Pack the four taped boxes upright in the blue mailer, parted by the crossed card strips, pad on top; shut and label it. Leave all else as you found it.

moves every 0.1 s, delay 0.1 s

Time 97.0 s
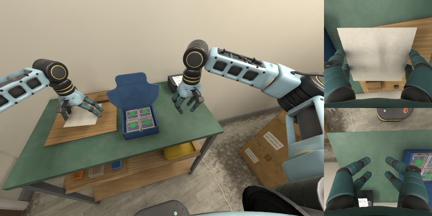C547 R529593336500600500403500474030t519477631i519523631m481524631r481477631e598551306 L413606337500600500401500488112t519570628i519427627m481427628r481570628e395550262 E485547

hold
hold
L519500487500499500500
L537500476500497500500
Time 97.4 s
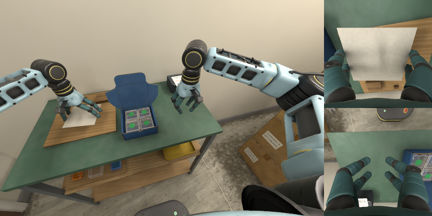C547 R528593337500600500403500474030t519477631i519523631m481524631r481477631e598551306 L414607336500600500401500488112t519570628i519427627m481427628r481570629e394550262 E485547

L553500472500497500500
L559500476500496500500
L562500488500496500500e515497517
L564500500499496499500
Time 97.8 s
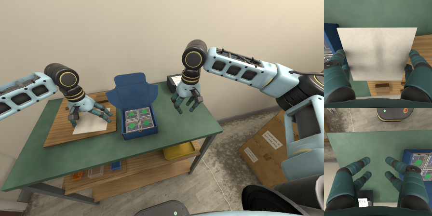C547 R528593337500600500403500474030t519477631i519523631m481524631r481477631e597551306 L430607329500600500401500484112t519570628i519427627m481427628r481570629e393550261 E485547

L565500509499496499500
L565500514500496499500
L566500517500496500500
L566500518501496500500e550499533
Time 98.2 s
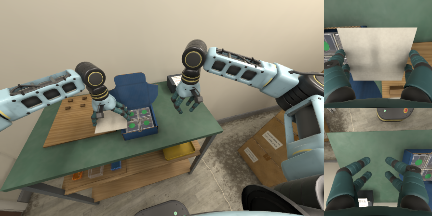C547 R528593337500600500403500474030t519477631i519523631m481524631r481477631e597551306 L453607333500600500402500479112t519570628i519427627m481427628r481570629e406550273 E485547

L566500518501496500500
L562500517501496499500
L544500511
L524500505
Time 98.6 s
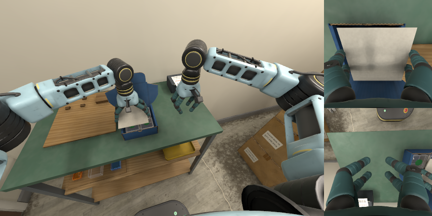C547 R528593336500600500403500474030t519477631i519523631m481524631r481477631e597551306 L472607339499600499403499475112t519570628i519427627m481427628r481570629e419549280 E485547

L507500501
hold
hold
hold
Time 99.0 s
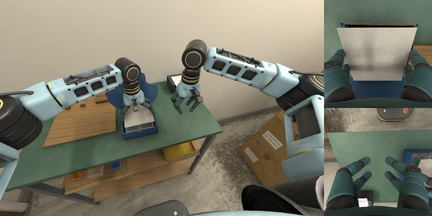C547 R528593336500600500403500474030t519477631i519523631m481524631r481477631e597551306 L476607340500600500403500474112t519570628i519427627m481427628r481570629e425550282 E485547

hold
hold
L497500499
hold
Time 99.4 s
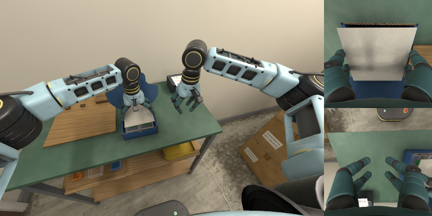C547 R528593336500600500403500474030t519477631i519523631m481524631r481477631e597551306 L476607340500600500403500474112t519570628i519427627m481427628r481570629e424550282 E485547

hold
hold
hold
L498507501t500495502i500509504m500509503r500489504
L497514504
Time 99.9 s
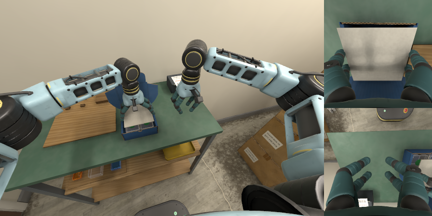C547 R528593336500600500403500474030t519477631i519523631m481524631r481477631e597551306 L475608340500600500403500474112t519570628i519427627m481427628r481570629e424550282 E485547

L497517504
L498515503t500497501i500507503m500507503r500492503
L499510500t500499500i500502501m500502501r500497501
Lt500501499i500499499m500499499r500501499
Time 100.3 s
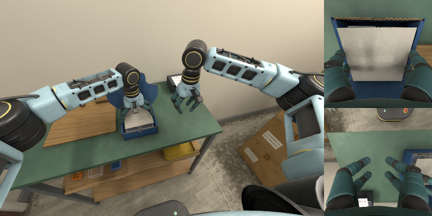C547 R528593336500600500403500474030t519477631i519523631m481524631r481477631e597551306 L474613341500600500403500474112t519570628i519426627m481427627r481571629e425553283 E485547

Lt500503498i500497498m500497498r500503498
Lt500504498i500497498m500497498r500503498
hold
Lt500501500i500499500
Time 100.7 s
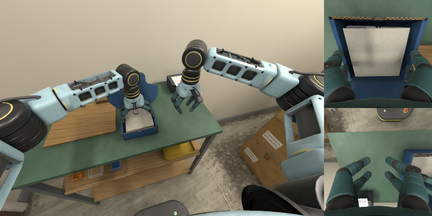C547 R528593337500600500403500474030t519477631i519523631m481524631r481477631e597551306 L474614342500600500403500474112t519574626i519423625m481424625r481573627e425553283 E485547

Lr500502499
L500497498t500496503i500507504m500507504r500495503
L501488496t500489505i500515506m500513506r500488504
L502478493500500500500t500488504i500514505r500488504
L503467491t500489502i500511503m500510503r500490502e498482498
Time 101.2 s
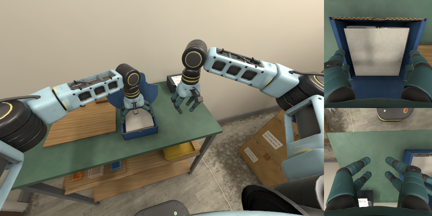C547 R528593336500600500403500474030t519477631i519523631m481524631r481477631e597551306 L475613341500600500403500474112t519570629i519429628m481429628r481570629e425553283 E485547

L503464489t500486501i500513501m500513501r500485501
L501472491t500487501i500514501m500514501r500486501
L500484495t500488500i500513500m500513500r500487500
Lt500489500i500512500m500512500r500488500
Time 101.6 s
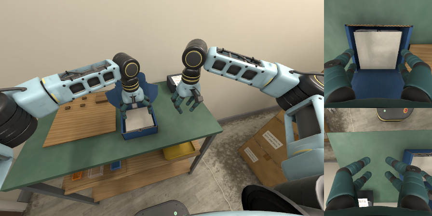C547 R528593337500600500403500474030t519477631i519523631m481524631r481477631e597551306 L476601338500600500403500474088t519551631i519447631m481446631r481552631e423546282 E485547

Lt500489500i500512500m500512500r500488500
Lt500489500i500512500m500512500r500488500
Lt500489500i500512500m500512500r500488500
Lt500488500i500512500m500512500r500488500
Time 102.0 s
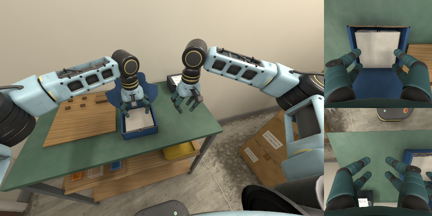C547 R528593336500600500403500474030t519477631i519523631m481524631r481477631e597551306 L476600338500600500403500474060t519537631i519461631m481460631r481538631e424546282 E485547

Lt500488500i500512500m500512500r500488500
Lt500487500i500512500m500512500r500488500
Lt500487500i500512500m500512500r500488500
Lt500494500i500512500m500513500r500488500
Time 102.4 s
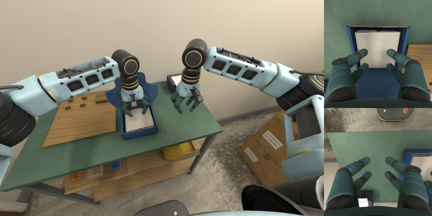C547 R528593337500600500403500474030t519477631i519523631m481524631r481477631e597551306 L476600338500600500403500474035t519524631i519473631m481472631r481526631e424546282 E485547

Lt500495500i500505500m500507500r500494500
Li500505500m500506500r500495500
R498499499500498500500t500505500i500495500m500495500r500505500 L498498498501502500500t500496499i500504499m500504499r500496499
R490494506502487503500t500506500 L488488495503513498500t500499500i500503500m500503500r500498500
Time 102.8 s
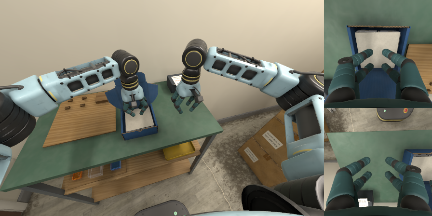C547 R528593337500600500403500474030t519477631i519523631m481523631r481477631e597551306 L476600338500600500403500474016t519515631i519483631m481483631r481515631e423546282 E485547

R479489513504473506500t500506500i500495500m500495500r500505500 L475476492506527496500i500502500
R470484519506463509500t500505500i500495500m500495500r500505500 L465466489509538495500
R465482522506457511500t500501500i500498500m500498500r500502500 L459462488510543494500
R466482524507456511500t500504498i500494498m500494498r500506498e480497510 L459461489511545494500e457493472
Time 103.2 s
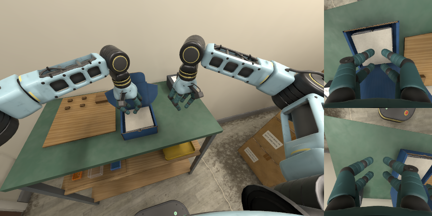C547 R522589341493600503415495447016t519484631i519517631m481517631r481483631e592550309 L468593336505600506400505504013t519514631i519485631m481486631r481514631e411544275 E485547

R468483526507455511500t500501500i500498500m500497500r500502500e479497510 L460462491511545494500e462495472
R469483527507456511500t500503499i500496499m500496499r500504499e476497510 L463466498511545494500e471498477
R470484529507456511500t500505499i500493498m500493498r500507498e472499511 L466472506510545494500e482502485
R470484531507456512500t500500501i500501501m500501501r500499501e469499511 L470480519510546494500
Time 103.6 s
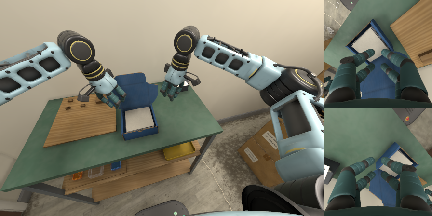C547 R512585349481598502448492415011t519486631i519514630m481514630r481486630e587550311 L457583335516598513412508548013t519514632i519486631m481486631r481514631e402544268 E485547

R470485532507455512500t500498501 L474487530510546494500
R471485532507455512500 L478493541511546494500
R472485531507457511500 L481497546511544494500
R480489523506469508500 L487500535509532496500
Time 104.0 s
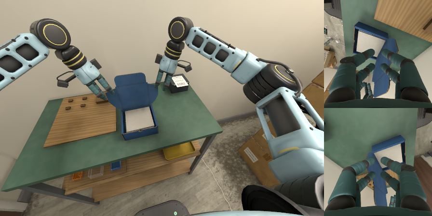C547 R501579361467594494504495400012t519486631i519514631m481514631r481486631e572549316 L447577345532594511455505589013t519514632i519486631m481486631r481514631e405546271 E485547

R489494512504483505500 L494500519
L499500505
hold
hold
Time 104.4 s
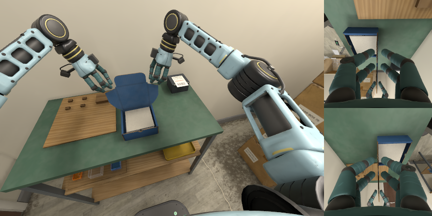C547 R497577365464593490525499403012t519486631i519514631m481514631r481486631e567549316 L445577352537593509475501597013t519514632i519486631m481486631r481514631e409546274 E485547

hold
hold
hold
R498499498 L501500498
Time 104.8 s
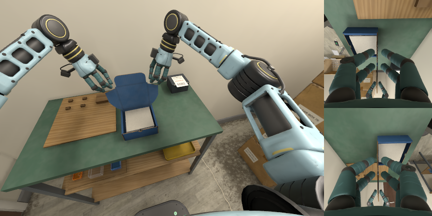C547 R497577365463593491525500403012t519486631i519514631m481514631r481486631e567549316 L445577352536593509475500597013t519514632i519486631m481486631r481514631e409546274 E485547

R498499498
hold
hold
hold
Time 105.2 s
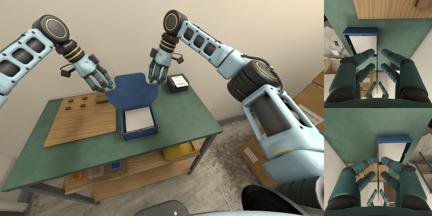C547 R496577365463593491524500403012t519486631i519514631m481514631r481486631e566549316 L445577352536593509475500597013t519514632i519486631m481486631r481514631e409546274 E485547

R498506498 L503505498500499500500
R496511497501501500500 L505511497501498500500
R493517496 L507516498
R493518496 L507518499
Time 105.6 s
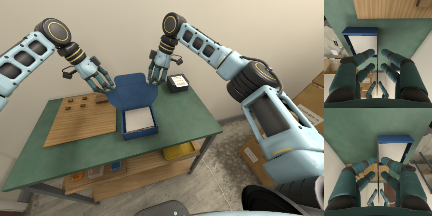C547 R495580365464593492524500403012t519486631i519514631m481514631r481486631e566550316 L446580352536593510473500596013t519514632i519486631m481486631r481514631e408548274 E485547

R493516496 L507516500
R495513497500502500500 L506513500500498500500
R497508497500513500500 L505508498500487500500
R500504495500525500500e516502498 L503504496500475500500e486500489
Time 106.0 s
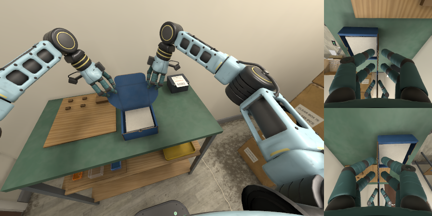C547 R493585364463593492522500403012t519486631i519514631m481514631r481486631e566552316 L448585352536593511472500596013t519514632i519486631m481486631r481514631e408550274 E485547

R501500494500534500500e521500497 L502501494500466500500
R501499493500537501500e520499497 L502499494500463500500
R501499493500535501500e516499497 L503499494500465500500
R500500493500531501500e511498498 L503499494500468499500
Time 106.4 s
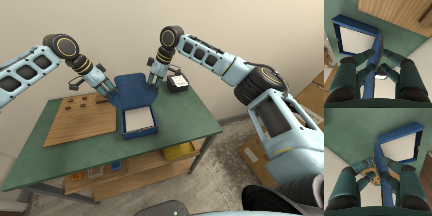C547 R493585363463593506486501401013t519485631i519514631m481515631r481486631e572552316 L449585352529593523439499579013t519515632i519486631m481485631r481514631e403549270 E485547

R500500493500528500500 L504499494500472499500t500499499
R499500492499526500500m500498499 L505499494500474499500t500498499
R498499492499525500500 L505499494500475500500m500502499
R498499493500525501500t500503499 L506499494500475500500t500496498
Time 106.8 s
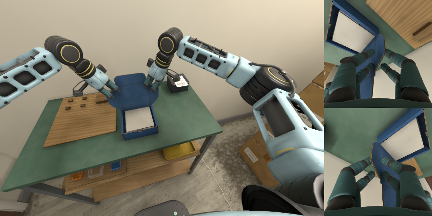C547 R493585361467593519452501412015t518483632i519514631m481516631r481486631e576551315 L450585350519593532415499553015t518517632i519486631m481484632r481514631e400547267 E485547

R497499493500524500500t500504499 L506499494500475500500t500495498m500503499
R497500493500523500500m500498500 L507499495500476499500
R496500492500522500500t501505498m500497499 L507499495500477499500
R496500492500522501500t501505498 L507499496500477500500t501495498
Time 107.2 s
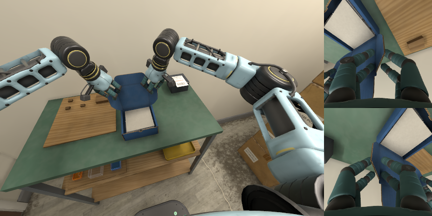C547 R492585360473593527430501428014t518484632i519514631m481514631r481486631e575550315 L451585349510592537404500527014t518516631i519486631m481486631r481514631e400546268 E485547

R495499493500521501500t501505498 L508499496500478500500
R496499494499518500500t500503499i500502500m500501500r500498500 L508500497500482500500t501497499i500498500m500500499r500502500
R501500495497504500500t500502499m500502500 L502501496497496499500m500499500
R507502498494489500500e505501499 L494502494495512497500m500498500e496502497
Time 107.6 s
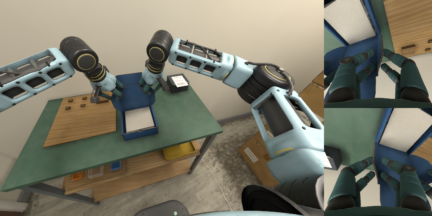C547 R491585358478593531418500443014t519485631i519516631m481513630r481484631e573550315 L453585348503593537400500508015t519515631i519484631m481487630r481515631e402545269 E485547

R512503500492477500500m500503501 L489503493493524496500m500497500
R515504501492471500500 L486504493493528496500m500498500
R516504501492470500500 L486504493493530496500t500499500
R516504502492470500500t500501500 L486504494493530496500
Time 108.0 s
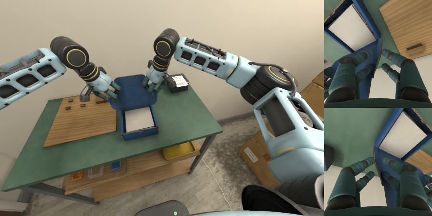C547 R495586358472595515438494422014t519486630i519516631m481517631r481484631e577551315 L449587346516595527407506536014t519514630i519484631m481483631r481516631e400547267 E485547

R515504501491470500500t500499500 L486504494492530496500
R514503501492471500500 L487504494493529496500t499501500m500501501
R510503500494479500500t500498501 L491502495495521497500t499502501
hold
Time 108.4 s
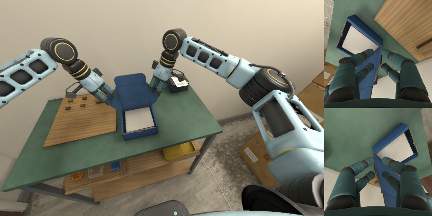C547 R499588358470595498463487408015t519485630i519516631m481517631r481484631e576553315 L446588344526595514422513561014t519514631i519484631m481483631r481516631e400549267 E485547

hold
hold
hold
hold
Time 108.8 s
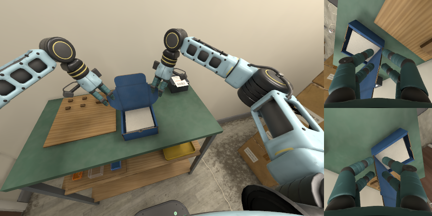C547 R500588358470595495469485406016t519484631i519516631m481517631r481484631e575553315 L445588343528595511426515565016t518516632i519484631m481484632r481516631e400550268 E485547

R502499500501496500500 L499500500500504500500
R503499501501492500500 L497500500501509500500
R503499502501488500500 L497500500501513500500
R503500502501488500500t500505500i500494500m500494500r500505500 L497500500501513501500t500494500i500505500m500506500r500494500
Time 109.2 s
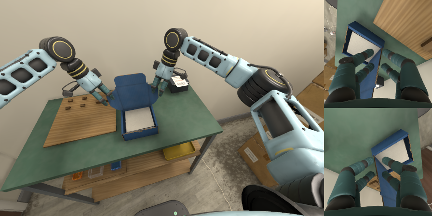C547 R501588359471595493475486404016t519484631i519516631m481517631r481484631e575553315 L444588344529595509431514571016t518516632i519484631m481484632r481516631e401550268 E485547

R502500501501491500500 L498500500501510501500
Rt500506500i500494500m500494500r500505500 Lt500494500i500505500m500506500r500494500
Rt500506500i500494500m500494500r500506500 Lt500494500i500505500m500506500r500494500
Rt500506500i500494500m500494500r500505500 L500499499500500500500t500494500i500505500m500506500r500494500
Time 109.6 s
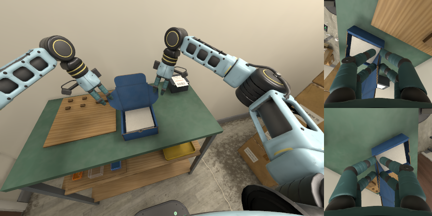C547 R501588359471595492483486402002t519491631i519510631m481510631r481490631e574553315 L444588344529595507437513577003t518508632i519489631m481491632r481510632e402550269 E485547

Rt500505500i500494500m500494500r500506500 Li500505500m500505499r500497499
R500499498500501500500t500503499i500496498m500496498r500504498 L501499498499498500500i500505500m500502499r500500499
R499500494497510500500t500503498i500494497m500494497r500506497 L504500495498490498500t500493497i500509496m500511495r500489495e497497497
R498500489494519500500i500495497m500495497r500505497 L507500492496481497500t500496497i500504497m500507497r500492497
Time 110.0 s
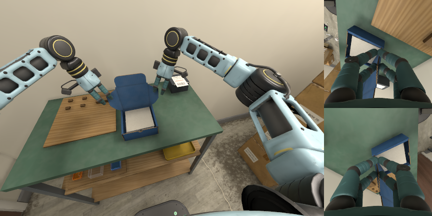C547 R501588359471595492480486403000t519494631i519507631m481507631r481491631e574553315 L444588344529595507435514575000t518505632i519493632m481493632r481509632e402550269 E485547

R496500485492526501500e509501499 L510499489494474495500
R495499484492529502500e510501498 L513499489493471494500
R493499485491530503500e511501497 L514499490494470493500
R492500485491530504500 L514499491494470492500
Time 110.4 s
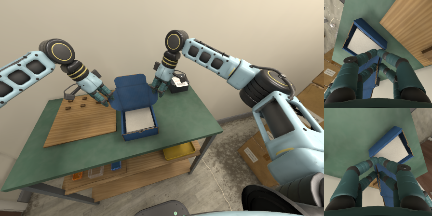C547 R500588355468594493455478413000t519494631i519507631m481507631r481491631e577554315 L447588341532594510419522554000t518504631i519492631m481493631r481509632e399550267 E485547

R491500486491530505500 L514500492495470492500
R490500486492529506500t500502499i500496498 L515500493496471491500
R491500487494525507500 L514500494498476491500
R491501488496519507500 L513501494499481491500t500498499
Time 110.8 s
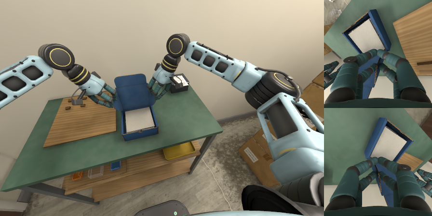C547 R496588351460592497429467438000t519494631i519507631m481507631r481490631e582555313 L452588339536592517407533519000t518504630i519492630m481493632r481509632e395551263 E485547

R492502489497514507500t500502499 L512502494501486492500
R493503489498512508500 L512502494502488492500
R493503490498512508500i500497498 L511503494503488492500i500503499
R493504490499511509500 L511504494503489492500
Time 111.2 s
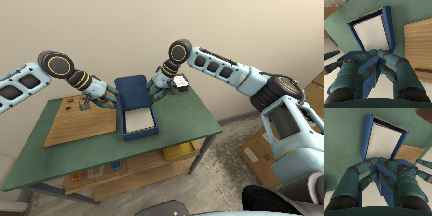C547 R494589348453588501423460450000t519494631i519507631m481507631r481490631e585557312 L455589338540588524409540506000t518505631i519492630m481493632r481509632e393552261 E485547

R496507487504509508500 L510507490507491495500
R500510483509506507500 L509510485512494499500
R503514479514504506500 L508514481515496501500e485504475
R504516478515503506500 L507517479516497502500
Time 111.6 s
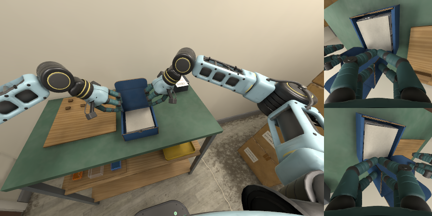C547 R493591344446584511422456456000t519494631i519507630m481508631r481491631e591559310 L458591335541584536410544500000t518505631i519492631m481492632r481508631e390554256 E485547

R504519479516503506500e525507484 L507518480517497502500
R503520481515502506500e522506485 L506519481517498502500
R503519484514501506500 L505518484515499502500
R503517487512499505500 L504517487513501502500
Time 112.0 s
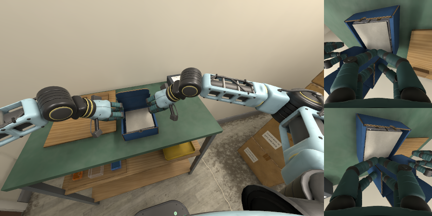C546 R494597338441576528423459451000t519494631i519507630m481508631r481491631e599562305 L460597329537576554409541505000t518505631i519492631m481492632r481508631e385556248 E485547

R503516489511499504500 L503516489511502502500
R502515491510498503500 L503515491511502502500
R502516491510498503500 L502516491510502502500
R502516492510498503500 L502516492510502502500
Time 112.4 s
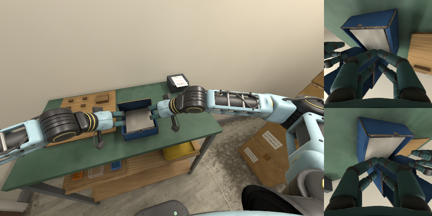C546 R495602335438569537426462445000t519494631i519507630m481508631r481491631e604564301 L461602326536569563408538512000t518505631i519492631m481491632r481508631e383560243 E485547

R504517493511498503500 L501517492510502503500
R504517493511497502500 L500517492510503503500
R504513495508498501500 L500513494508502503500
hold
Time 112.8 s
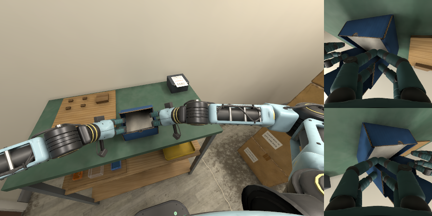C547 R496607333435562544428467439000t519494631i519507630m481509631r481491631e607568297 L461607324536562570407533518000t518505631i519492631m481491632r481508631e382564239 E485547

hold
hold
hold
Lt500498499
Lt500502499i500500499m500504497r500497498
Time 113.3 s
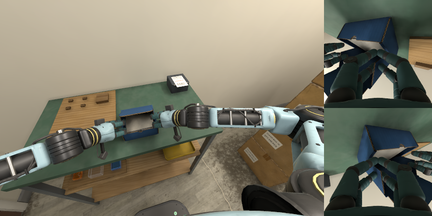C547 R496608333434561545428468438000t519494631i519507630m481509631r481491631e608569296 L461608323535561571407531519000t518505631i519492631m481491632r481508631e382565238 E485547

Lt500508500i500495500m500498498r500503499
Lt500511501i500491501m500493499r500507500
Lt500510501i500492501m500493499r500508500
L500500499t500505500r500507500
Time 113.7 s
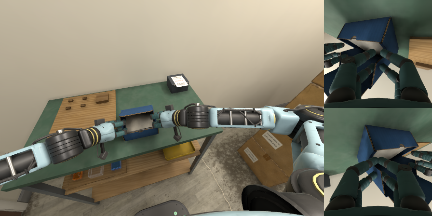C547 R496608333434561545428468438000t519494631i519507630m481509631r481491631e608569296 L461608323535561571407531519014t518515631i519485631m481486631r481514631e382565238 E485547

Li500498500r500504500
Lm500499500r500501500
L500499497t500499500i500501500r500499500
L503497488
L502495478499501500500
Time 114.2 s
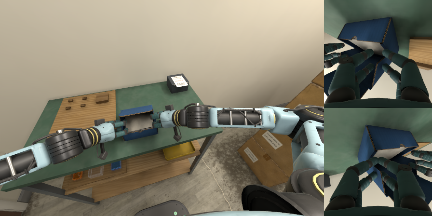C547 R496608333434561545428468438000t519494631i519507630m481509631r481491631e608569296 L461608323535561571407531519017t518516631i519484631m481484631r481517631e381565237 E485547

L489489473497506503500
L474483474495512507500t500507500i500493500m500493500r500506500
L470479483491519511500t500519500i500481500m500481500r500518500
L475477493488526514500t500529500i500471500m500471500r500529500
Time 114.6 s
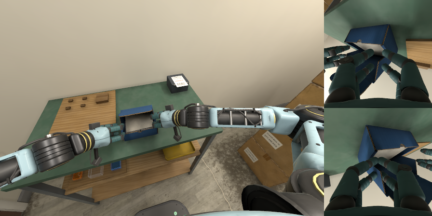C547 R496608333434561545428468438000t519494631i519507630m481509631r481491631e608569296 L458606316537564568407529523018t518517631i519483631m481483631r481517631e379562230 E485547

L486477502486531517500t500534500i500464500m500464500r500536500
L495477507484535518500t500525500i500472499m500472500r500529500
L501477509483537519500t500515499
L504478510482538519500i500492499
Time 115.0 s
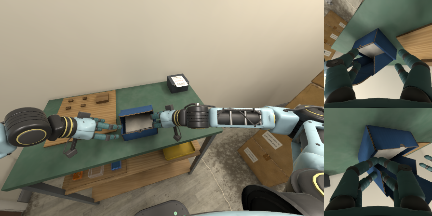C547 R496608333434561545428469438000t519494631i519507630m481509632r481492631e608569296 L452599315541581541416517552095t518556631i519445632m481445632r481555632e380554236 E485547

L507479511482538519500e529480566
L511480512483537519500e536477565
L517483513484534518500
R500500499 L524487513486530517500
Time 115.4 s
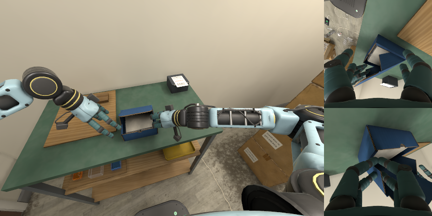C547 R496608332434561545428469438000t519494631i519507630m481509632r481492630e608569296 L454592318533594506442515580104t518560631i519440631m481441631r481560631e391547257 E485547

L537494515488525515500
L550499517491521512500
L560503519492519511500
L560505518493517509500e576497542
